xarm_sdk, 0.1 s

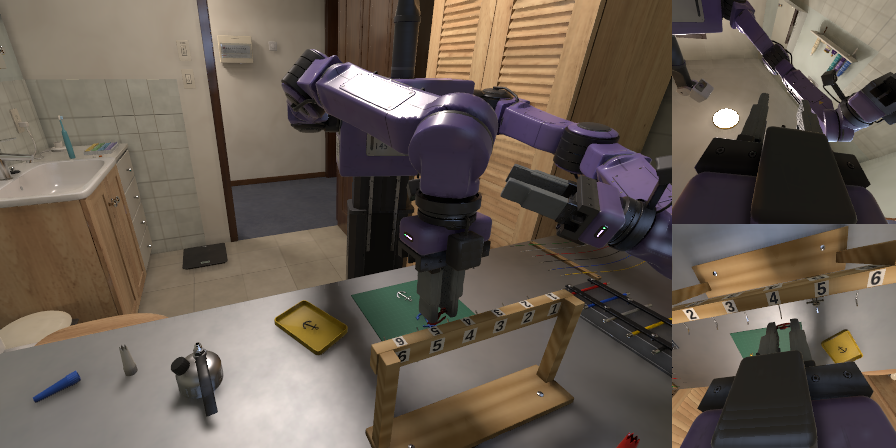R 664 -84 128, 5 5 -100, 28 -96 -3, 19. L 560 47 257, -52 -82 24, 82 -56 -15, 42. Camera 997 -242 406, -90 7 -43, 7 100 1
right.set_servo_cartesian([664.2, -84.5, 128.0, -178.2, -3.8, 15.9])
right.set_gripper_position(168)
left.set_servo_cartesian([560.1, 47.1, 257.4, -31.4, 73.8, -154.8])
left.set_gripper_position(375)

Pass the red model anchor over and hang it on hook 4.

right.set_servo_cartesian([667.1, -84.0, 126.6, -178.2, -4.0, 15.9])
right.set_gripper_position(136)
left.set_servo_cartesian([559.9, 47.1, 257.5, -31.2, 73.9, -154.6])
